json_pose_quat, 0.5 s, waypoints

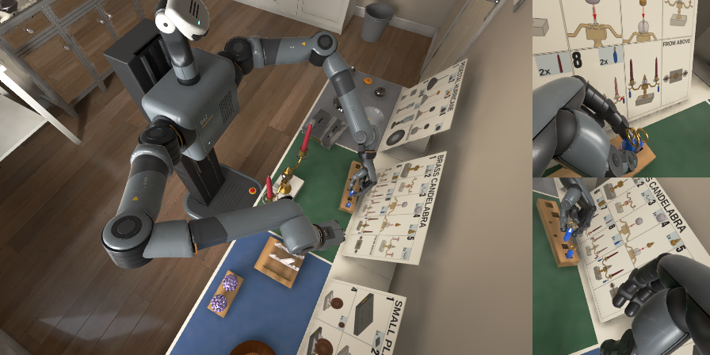R 601 -181 223, 0 0 -100, 71 70 0, 38, tips 17 20 123, 26 74 125, 6 74 125, -13 40 66. L 653 90 86, -29 -65 -71, -96 22 18, 3, tips 16 -32 123, 25 -58 125, 6 -45 64, -13 -42 57. Base. Camera 539 -428 996, -21 40 -89, 88 47 0
{"right": {"position": [0.601, -0.181, 0.223], "rotation": [0.001, -0.385, -0.923, -0.001], "gripper": 0.038, "thumb": [0.017, 0.020, 0.123], "index": [0.026, 0.074, 0.125], "middle": [0.006, 0.074, 0.125], "ring": [-0.013, 0.040, 0.066]}, "left": {"position": [0.653, 0.090, 0.086], "rotation": [0.345, 0.601, -0.702, 0.165], "gripper": 0.003, "thumb": [0.016, -0.032, 0.123], "index": [0.025, -0.058, 0.125], "middle": [0.006, -0.045, 0.064], "ring": [-0.013, -0.042, 0.057]}, "base": [0.000, 0.000, 0.000]}

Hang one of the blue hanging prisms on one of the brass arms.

{"right": {"position": [0.600, -0.181, 0.223]}, "left": {"position": [0.563, 0.133, 0.100], "rotation": [0.363, 0.557, -0.732, 0.148], "gripper": 0.000, "thumb": [0.018, -0.039, 0.122], "index": [0.024, -0.051, 0.122], "ring": [-0.013, -0.043, 0.056]}}
